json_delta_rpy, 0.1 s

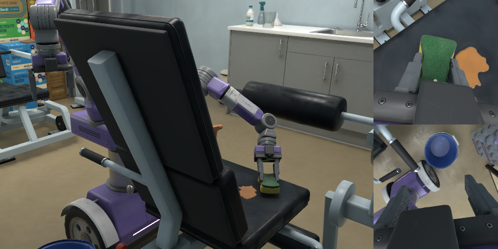R 247 -473 948, 1 0 -100, -40 -92 0, 94. L 696 87 606, 45 -57 -69, -78 -63 1, 45. Camera 1269 -1045 1257, -61 71 -34, 76 66 2

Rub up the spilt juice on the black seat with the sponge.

{"left": {"position": {"x": 2.0, "y": -3.2, "z": -7.4}, "rotation": {"roll": -0.1, "pitch": 0.2, "yaw": -0.2}, "grip": 0.45}}
